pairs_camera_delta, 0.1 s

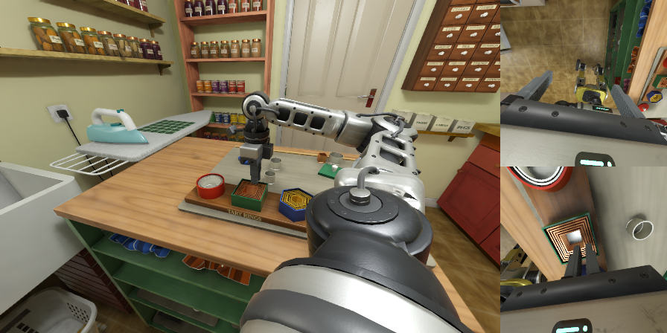R 17 35 504, 1 87 49, 38 -46 80, 9. L -367 -27 -95, 0 87 50, 51 -43 75, 110. Base. Head -59 30. Camera 385, 0 -87 -49

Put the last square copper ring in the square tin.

R: position x=+40 y=-18 z=+28 rotation rx=+2.0 ry=+8.4 rz=+2.5 grip=-9 | L: position x=+1 y=+0 z=+0 | base forward=+0 left=+0 turn_left=+0.0 | head pan=+0.1 tilt=+0.0
